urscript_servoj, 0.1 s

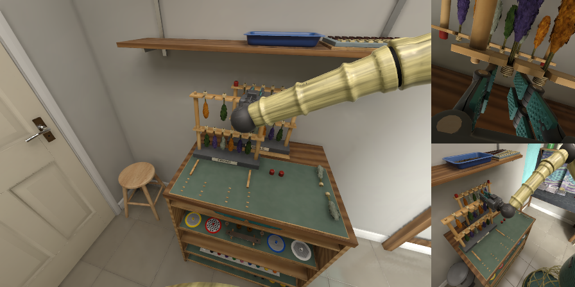R joints 131 18 52 116 -153 -83 123, 834 -1 396, 99 -13 0, 13 99 0, 28. Torso joints 645. Camera 135 18 648, 78 17 -60, 21 -98 0
servoj([2.2847, 0.3199, 0.8996, 2.0192, -2.6777, -1.4547, 2.1550])
rq_move(191)
set_torso([0.645])

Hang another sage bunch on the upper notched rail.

servoj([2.2851, 0.3198, 0.8999, 2.0212, -2.6774, -1.4562, 2.1559])
